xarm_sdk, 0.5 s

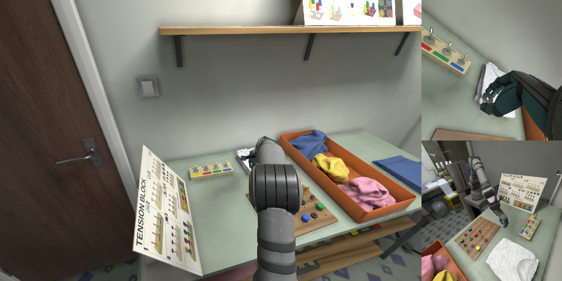R 566 -216 926, 0 0 -100, 95 -32 0, 21, tips 13 22 104, 20 56 106, 5 56 105. Base. Camera 25 135 1482, 80 -22 -56, -27 -96 0
arm.set_servo_cartesian([565.7, -216.5, 926.1, -179.8, 0.2, 71.3])
arm.set_gripper_position(226)
arm.move_thumb(12.8, 22.3, 104.3)
arm.move_index(19.8, 56.2, 105.6)
arm.move_middle(4.8, 56.3, 105.3)
base.move(0.0, 0.0, 0.0)

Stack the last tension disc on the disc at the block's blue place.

arm.set_servo_cartesian([676.5, -147.7, 924.6, -180.1, -0.2, 76.9])
arm.set_gripper_position(72)
arm.move_thumb(12.5, 31.9, 101.7)
arm.move_index(19.0, 50.8, 104.4)
arm.move_middle(4.8, 51.6, 103.9)
